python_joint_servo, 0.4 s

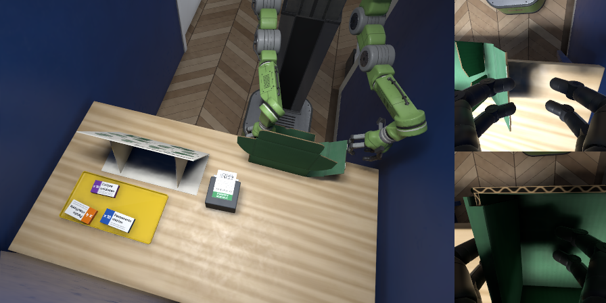R joints -14 -4 61 35 33 -112 -39, 526 -102 15, 2 -6 -100, 2 100 -6, 65, tips 19 -41 141, 18 40 141, -18 40 142, -18 -41 142. L joints 17 0 70 34 65 -139 -52, 529 283 125, -1 -22 -98, 2 98 -22, 42, tips 18 31 136, 18 -26 132, -18 -26 132, -18 30 140. Torso joints 717. Base. Camera 1115 -120 1101, -42 -9 -90, -24 97 2
right.servo_j([-0.246, -0.062, 1.056, 0.603, 0.571, -1.950, -0.673])
right.gripper.move(0.065)
right.move_thumb(0.019, -0.041, 0.141)
right.move_index(0.018, 0.040, 0.141)
right.move_middle(-0.018, 0.040, 0.142)
right.move_ring(-0.018, -0.041, 0.142)
left.servo_j([0.299, -0.006, 1.227, 0.596, 1.142, -2.420, -0.908])
left.gripper.move(0.042)
left.move_thumb(0.018, 0.031, 0.136)
left.move_index(0.018, -0.026, 0.132)
left.move_middle(-0.018, -0.026, 0.132)
left.move_ring(-0.018, 0.030, 0.140)
torso.move(0.717)
base.move(0.000, 0.000, 0.000)

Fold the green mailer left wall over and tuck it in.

right.servo_j([-0.259, -0.054, 1.029, 0.599, 0.533, -1.925, -0.664])
right.gripper.move(0.077)
right.move_index(0.018, 0.052, 0.144)
right.move_middle(-0.018, 0.039, 0.142)
left.servo_j([0.342, 0.056, 1.048, 0.557, 1.216, -2.274, -1.050])
left.gripper.move(0.050)
left.move_thumb(0.018, 0.033, 0.132)
left.move_index(0.018, -0.033, 0.131)
left.move_middle(-0.018, -0.033, 0.131)
left.move_ring(-0.018, 0.033, 0.132)
